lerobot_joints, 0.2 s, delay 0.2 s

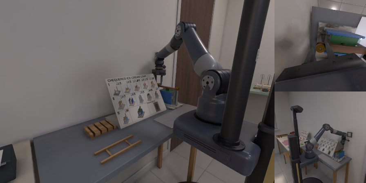R joints 18 51 59 0 71 42, 601 -177 171, -1 0 -100, -87 -50 0, 36. Torso joints 526. Base. Camera -186 622 385, 78 -57 -25, -59 -81 0
{"j1.pos": 18.1, "j2.pos": 50.7, "j3.pos": 58.7, "j4.pos": 0.0, "j5.pos": 70.8, "j6.pos": 42.1, "grip.pos": 33, "t1.pos": 526.4, "forward.pos": 0.0, "left.pos": 0.0, "turn_left.pos": 0.0}

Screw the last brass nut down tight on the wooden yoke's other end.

{"j1.pos": 18.2, "j2.pos": 50.6, "j3.pos": 58.9, "j4.pos": 0.3, "j5.pos": 70.8, "j6.pos": -10.2, "grip.pos": 33, "t1.pos": 526.4, "forward.pos": 0.1, "left.pos": 0.0, "turn_left.pos": 0.0}
